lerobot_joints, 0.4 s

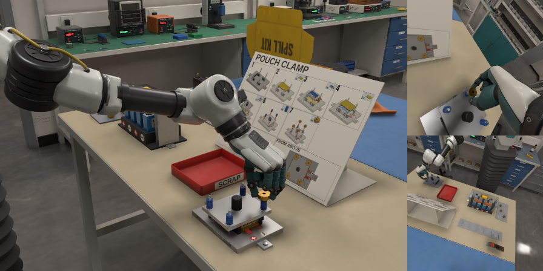R joints -4 64 57 33 -54 70, 275 -805 79, 0 0 -100, 12 -99 0, 10, tips 12 29 125, 18 64 126, 7 44 76, -10 40 68, -20 39 61. Torso joints 415. Base. Camera -400 -1070 514, 79 47 -40, 51 -86 -1
{"j1.pos": -3.6, "j2.pos": 64.0, "j3.pos": 57.2, "j4.pos": 33.3, "j5.pos": -54.1, "j6.pos": 69.7, "grip.pos": 11, "thumb_x.pos": 12.3, "thumb_y.pos": 28.6, "thumb_z.pos": 124.8, "index_x.pos": 17.6, "index_y.pos": 63.5, "index_z.pos": 126.2, "middle_x.pos": 6.8, "middle_y.pos": 44.3, "middle_z.pos": 76.2, "ring_x.pos": -9.8, "ring_y.pos": 40.3, "ring_z.pos": 67.9, "little_x.pos": -20.5, "little_y.pos": 39.4, "little_z.pos": 61.0, "t1.pos": 415.5, "forward.pos": 0.0, "left.pos": 0.0, "turn_left.pos": 0.0}

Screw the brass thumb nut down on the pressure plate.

{"j1.pos": -3.5, "j2.pos": 64.0, "j3.pos": 57.2, "j4.pos": 33.3, "j5.pos": -54.2, "j6.pos": 69.6, "grip.pos": 18, "thumb_x.pos": 16.3, "thumb_y.pos": 23.8, "thumb_z.pos": 124.8, "index_x.pos": 14.0, "index_y.pos": 70.1, "index_z.pos": 125.9, "middle_x.pos": 6.8, "middle_y.pos": 44.2, "middle_z.pos": 75.4, "ring_x.pos": -9.8, "ring_y.pos": 40.2, "ring_z.pos": 67.5, "little_x.pos": -20.6, "little_y.pos": 39.5, "little_z.pos": 60.8, "t1.pos": 415.5, "forward.pos": 0.0, "left.pos": 0.0, "turn_left.pos": 0.0}
